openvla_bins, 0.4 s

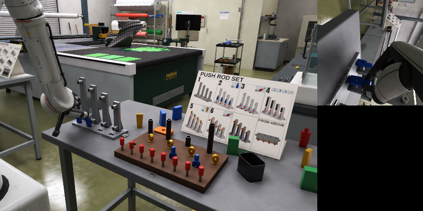R -332 40 1093, 47 26 84, -82 -22 52, 3, tips 21 48 176, 23 79 178, 9 65 89, -14 61 79, -31 59 72. Base. Camera 462, 2 -94 -33

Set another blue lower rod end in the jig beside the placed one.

128 130 129 126 130 127 1 128 128 128 128 128 128 128 128 128 128 128 128 128 128 128 128 128 128
